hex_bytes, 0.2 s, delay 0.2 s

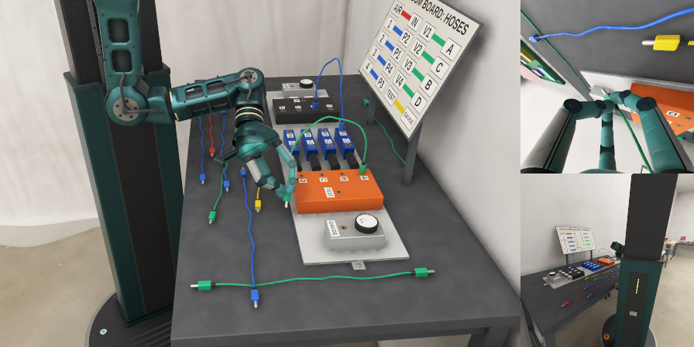R 45 564 805, 48 74 -47, 61 9 78, 3, tips 0 4 142, 12 7 152, -11 6 151. Base. Camera 647, 0 54 84, 100 0 0

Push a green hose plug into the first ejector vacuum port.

79B7EF792800800800D5D8007F580F80080D80D7F380D81A800800800
